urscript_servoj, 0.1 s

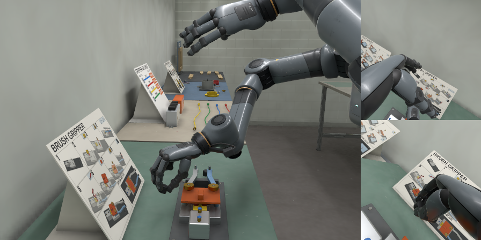R joints 66 49 -94 100 -2 -45 102, 644 -22 116, 37 12 -92, 88 26 39, 12, tips 16 29 123, 24 58 125, 6 58 124, -14 43 56. L joints 77 57 -33 119 -127 88 -54, 540 2 500, 48 -68 -55, -80 -60 4, 96, tips 17 13 122, 29 -106 123, 6 -107 125, -18 -107 121. Torso joints 685. Base. Camera 599 853 505, 0 -97 -23, -100 0 0
servoj([1.1538, 0.8562, -1.6441, 1.7393, -0.0330, -0.7841, 1.7825]) # right
rq_move(222) # right
set_thumb([0.016, 0.029, 0.123]) # right
set_index([0.024, 0.058, 0.125]) # right
set_middle([0.006, 0.058, 0.124]) # right
set_ring([-0.014, 0.043, 0.056]) # right
servoj([1.3387, 1.0010, -0.5838, 2.0724, -2.2136, 1.5443, -0.9451]) # left
rq_move(0) # left
set_thumb([0.017, 0.013, 0.122]) # left
set_index([0.029, -0.106, 0.123]) # left
set_middle([0.006, -0.107, 0.125]) # left
set_ring([-0.018, -0.107, 0.121]) # left
set_torso([0.685])
set_base([0.000, 0.000, 0.0000])

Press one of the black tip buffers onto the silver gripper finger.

servoj([1.1028, 1.0082, -1.6458, 1.8421, -0.1114, -0.7600, 1.7971]) # right
rq_move(254) # right
set_thumb([0.019, 0.054, 0.114]) # right
set_index([0.024, 0.045, 0.120]) # right
set_middle([0.006, 0.047, 0.118]) # right
set_ring([-0.013, 0.042, 0.057]) # right
servoj([1.3384, 1.0011, -0.5847, 2.0738, -2.2149, 1.5453, -0.9437]) # left
set_base([0.000, 0.000, -0.0002])
